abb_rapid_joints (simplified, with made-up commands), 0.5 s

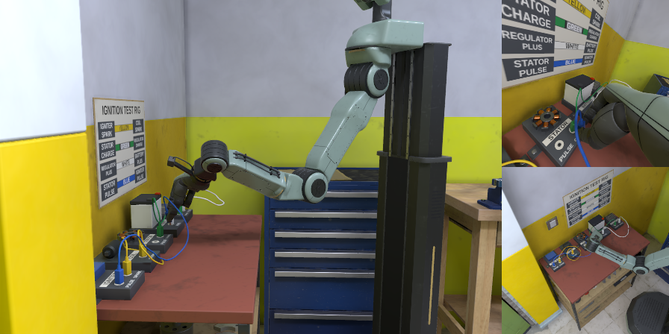R joints -14 32 84 -51 -102 99, 730 -21 105, 40 -15 -91, -10 -99 12, 0, tips 19 42 149, 21 70 151, 8 54 76, -13 51 67. Torso joints 669. Base. Camera 900 1191 413, -33 -94 -14, -94 33 0
MoveAbsJ [-13.8,31.5,83.9,-50.7,-101.9,98.8], v10, fine, tool0;
g_MoveTo 0.5;
Set_thumb [19.4,42.3,148.6];
Set_index [21.3,69.9,150.7];
Set_middle [8.1,53.8,75.5];
Set_ring [-13.3,51.3,67.2];
Set_torso [669.3];
Set_base [0.0,0.0,0.0];

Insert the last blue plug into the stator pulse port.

MoveAbsJ [-14.6,32.7,75.0,-49.5,-93.8,118.2], v150, fine, tool0;
Set_thumb [21.9,66.1,139.7];
Set_index [25.3,46.3,141.1];
Set_middle [8.0,53.0,76.1];
Set_ring [-13.3,51.4,67.1];
Set_base [0.1,0.0,0.0];
